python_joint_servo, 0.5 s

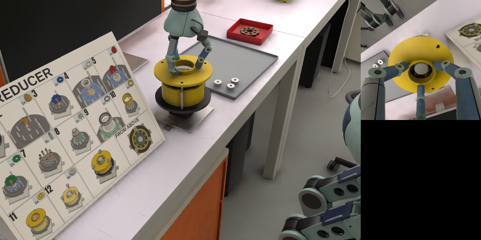R joints -21 27 100 -5 45 -6, 455 177 164, 0 0 -100, 87 50 0, 60, tips 0 -37 146, 33 19 146, -33 19 146. Torso joints 253. Base. Camera -3 918 657, 42 -67 -61, -85 -53 0
arm.servo_j([-0.363, 0.464, 1.744, -0.083, 0.789, -0.107])
arm.gripper.move(0.060)
arm.move_thumb(0.000, -0.037, 0.146)
arm.move_index(0.033, 0.019, 0.146)
arm.move_middle(-0.033, 0.019, 0.146)
torso.move(0.253)
base.move(0.000, 0.000, 0.000)

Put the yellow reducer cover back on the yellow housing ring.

arm.servo_j([-0.360, 0.477, 1.748, -0.084, 0.770, -0.108])
arm.gripper.move(0.045)
arm.move_thumb(0.000, -0.026, 0.144)
arm.move_index(0.019, 0.011, 0.142)
arm.move_middle(-0.020, 0.012, 0.142)
